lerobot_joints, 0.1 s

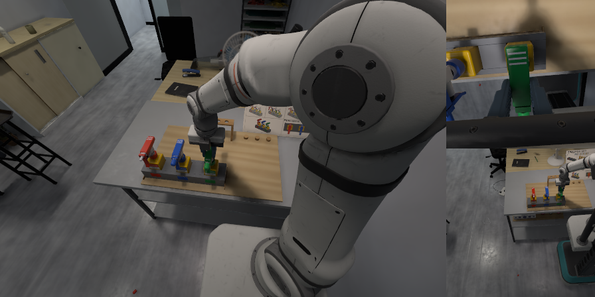R joints -39 8 123 -1 48 41, 370 249 985, 1 0 -100, -2 -100 0, 24. Torso joints 464. Base. Camera -2 158 1489, 62 7 -78, 11 -99 0
{"j1.pos": -39.0, "j2.pos": 8.1, "j3.pos": 123.3, "j4.pos": -0.8, "j5.pos": 48.2, "j6.pos": 41.0, "grip.pos": 22, "t1.pos": 463.6, "forward.pos": 0.0, "left.pos": 0.0, "turn_left.pos": 0.0}

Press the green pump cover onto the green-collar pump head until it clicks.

{"j1.pos": -38.9, "j2.pos": 8.3, "j3.pos": 123.3, "j4.pos": -0.7, "j5.pos": 48.2, "j6.pos": 40.8, "grip.pos": 0, "t1.pos": 463.4, "forward.pos": 0.1, "left.pos": 0.0, "turn_left.pos": 0.0}
